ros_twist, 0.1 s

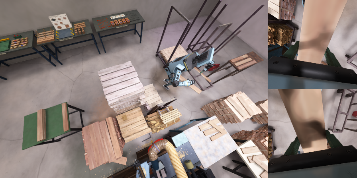R 385 -210 136, -5 41 -91, -10 91 41, 76. L 385 208 141, -5 -42 -91, 9 90 -42, 76. Base. Camera 296 -1614 1716, -30 27 -92, 63 77 2

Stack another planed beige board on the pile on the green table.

right_twist: {linear: {x: 0.000, y: 0.000, z: 0.000}, angular: {x: 0.00, y: 0.00, z: 0.00}}
right_gripper: {position: 0.066}
left_twist: {linear: {x: 0.000, y: 0.000, z: 0.000}, angular: {x: 0.00, y: 0.00, z: 0.00}}
left_gripper: {position: 0.066}
cmd_vel: {linear: {x: -0.238, y: -0.114}, angular: {z: -0.27}}
